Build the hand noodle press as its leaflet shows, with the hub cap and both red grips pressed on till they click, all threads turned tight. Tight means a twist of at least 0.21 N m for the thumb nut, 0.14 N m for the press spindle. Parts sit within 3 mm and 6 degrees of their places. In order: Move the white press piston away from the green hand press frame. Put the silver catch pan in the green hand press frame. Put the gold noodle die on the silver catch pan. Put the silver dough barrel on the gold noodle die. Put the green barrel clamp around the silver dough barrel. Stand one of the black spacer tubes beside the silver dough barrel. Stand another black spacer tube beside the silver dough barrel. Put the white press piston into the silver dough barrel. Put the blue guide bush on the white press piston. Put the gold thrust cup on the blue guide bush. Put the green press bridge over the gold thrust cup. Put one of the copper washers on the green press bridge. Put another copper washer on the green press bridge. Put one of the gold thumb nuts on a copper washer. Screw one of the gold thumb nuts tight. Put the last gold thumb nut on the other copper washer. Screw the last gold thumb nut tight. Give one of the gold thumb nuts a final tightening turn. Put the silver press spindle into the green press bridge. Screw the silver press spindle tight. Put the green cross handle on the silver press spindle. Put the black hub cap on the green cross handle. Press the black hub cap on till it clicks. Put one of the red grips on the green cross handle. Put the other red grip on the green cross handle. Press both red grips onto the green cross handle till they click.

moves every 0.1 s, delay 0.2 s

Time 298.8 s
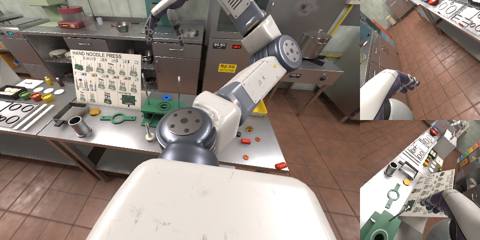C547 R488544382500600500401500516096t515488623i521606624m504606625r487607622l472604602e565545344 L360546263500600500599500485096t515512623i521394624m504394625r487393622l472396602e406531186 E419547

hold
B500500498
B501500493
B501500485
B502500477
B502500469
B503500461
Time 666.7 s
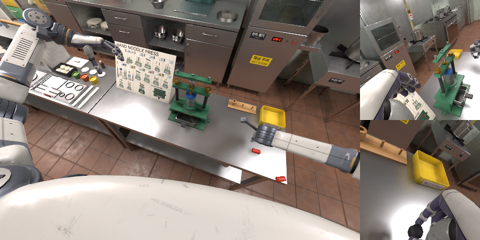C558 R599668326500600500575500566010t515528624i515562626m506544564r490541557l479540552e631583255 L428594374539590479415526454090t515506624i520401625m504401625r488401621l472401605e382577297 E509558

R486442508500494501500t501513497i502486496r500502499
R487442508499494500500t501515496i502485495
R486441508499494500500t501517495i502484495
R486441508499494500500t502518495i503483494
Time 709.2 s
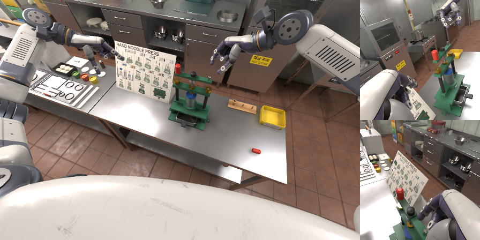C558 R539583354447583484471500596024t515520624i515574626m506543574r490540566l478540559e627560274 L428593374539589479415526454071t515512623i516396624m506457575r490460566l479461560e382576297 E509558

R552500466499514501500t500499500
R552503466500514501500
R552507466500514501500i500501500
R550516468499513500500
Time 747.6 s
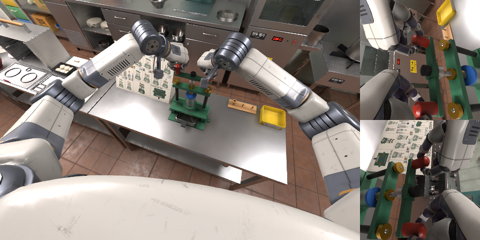C558 R532601367535588531432501574009t517529624i515562625m507545562r490543556l478542551e599582294 L498602379492587549401500484008t518469624i515437625m507455563r490457556l478458551e410583316 E509558

Rt501525491i494476488 Lt503475491
Rt502524491i494476489 Lt503476491i504521492
Rt507524491i501479491
Ri502480492 Lt501477491
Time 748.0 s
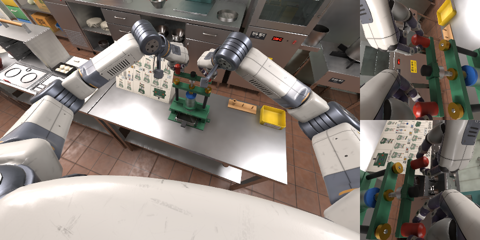C558 R532601366535588531432501574009t515529624i516561625m507545562r490543556l478542551e599583294 L498602379492587549401500484009t519469624i516437626m507455563r490457556l478458551e410583316 E509558

Rt506525491i499479491
R500497499501501500500i501480492 Lt500477492
Ri503481492
R501496498
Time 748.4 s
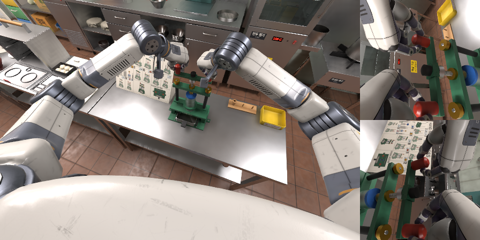C558 R532601366535588531432501573010t516528624i516561625m507545562r490543556l478542551e599583294 L498601379492587549401500484008t519469624i517437626m507455563r490457556l478458551e410583316 E509558

L501497499
R500497497 L501497499
hold
hold
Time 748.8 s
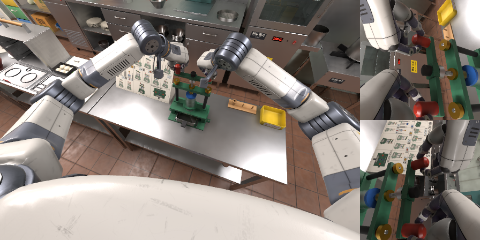C558 R532601366535588531433500574009t518529624i517562625m507545562r490543556l478542551e599583294 L498601379492587549401500483009t519469624i517437626m507455563r490457556l478458551e410583316 E509558

hold
R500499498500500500500 L501497498
hold
Rt504523492i502479492
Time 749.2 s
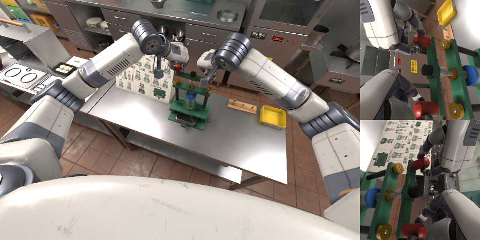C558 R532601366535588531433500574009t518529624i517562625m507545562r490543556l478542551e599583294 L498601379492587549401500483009t519470624i517437626m507455563r490457556l478458551e410583316 E509558

hold
Rt503521493i502481493 Lt500480493i502519493
Rt501510497i500491497 Lt500491497i501509497
Rt500499500i500501500 Lt500501500i500499500
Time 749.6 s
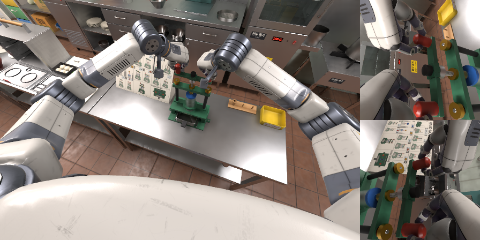C558 R532601366535588531433501574009t519529624i517562625m507545562r490543556l478542551e600583294 L499601379492587549401500483009t518469624i517437626m507455563r490457556l478458551e410583316 E509558

Rt500497500i500502500 Lt500502500i500497500
Rt500496500i501504500 Lt500504500i500496500
Rt499492500i500508500m500499504r500499502l500499502 Lt499508500i500491500m500501504r500501502l500501501
Rt498494500i499508500m500498507r500498506l500499503 Lt498508500i499493500m500501506r500502506l501502505
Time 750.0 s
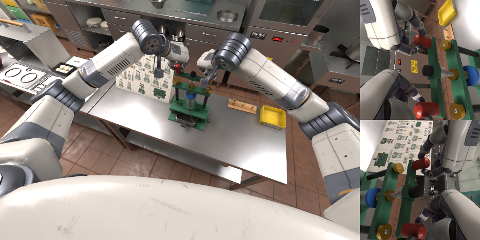C558 R532601366535588532433500574013t519527624i517565626m507545562r490543556l478542551e599583294 L499601379492587550401501484013t518473625i517435626m507455563r490457556l478458551e410583317 E509558

Rt498496500m499499508r500499505l501497504 Lt498504500m500500506r500501505l500502504
Rt498499500i499502500m499500506r500499503l501499505 Lt498501500m500500506r500501503l500500504
R500495500t498500500i499500500m500500505r500500502 L499496500i499500500m500501505r500500502l500501504
R500487500m500500503r500500502l500500503 L499489500m500501504r500500502l501501504
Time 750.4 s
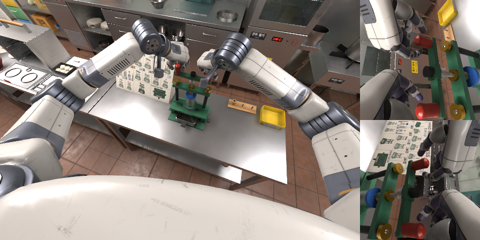C558 R532601366535588532433500574022t517521624i516573626m507543569r490541561l478540554e599583294 L499601379492587549401500484023t517480625i516427626m507456568r490459561l479460554e410583317 E509558

R502474499r500500502 L497476500r500500502
R506463497r500500502l500500502 L493465499r500500502
R520460492r500500502 L479460498r500500502l500500501
R535463486m500500501 L464463497
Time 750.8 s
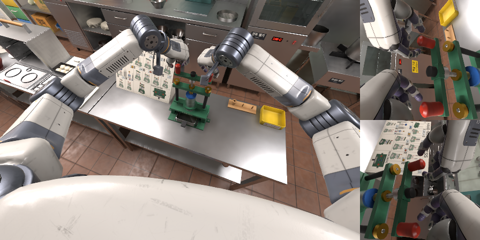C558 R532595366535588532433500574023t515521624i515573626m506543574r490541564l478539559e599579296 L498595379492587549401500483023t516480625i515427626m507456573r490459563l479461559e410579318 E509558

R544470483r500499501 L454469497r500501501
R544474482r500499501 L454474497r500501501
R534480487 L463480498
R524486491 L474486499
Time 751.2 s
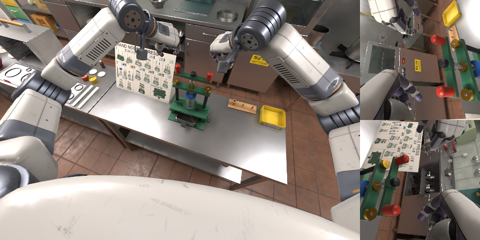C558 R545581361535588532433500574022t515521624i515573626m506543574r490541565l478539560e610574290 L485582379492587550401500483023t516480625i515427626m507456574r490460565l478461560e400574315 E509558

R512493496 L486493500
hold
hold
hold
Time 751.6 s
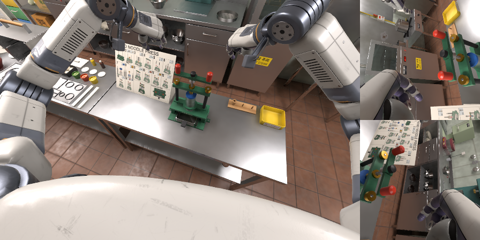C558 R553577358535588532433500574022t515521624i515573626m506543574r490540566l478539560e614572287 L476577378492587549401500484023t516480625i515427626m507456574r490460566l479461560e396572312 E509558

hold
hold
hold
hold
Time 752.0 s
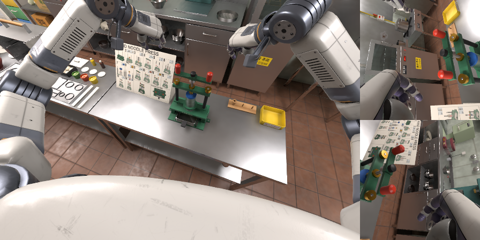C558 R553577358535588532433500574022t515521624i515573626m506543574r490540566l478539560e614572287 L476577378492587549401500483023t516480625i515427626m507456574r490460566l479461560e396572312 E509558

hold
hold
hold
hold
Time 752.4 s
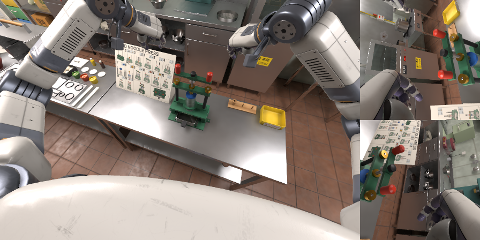C558 R553577358535588532433500574022t515521624i515573626m506543574r490540566l478539560e614572287 L476577378492587549401500483023t516480625i515427626m507456574r490460566l479461560e396572312 E509558

done
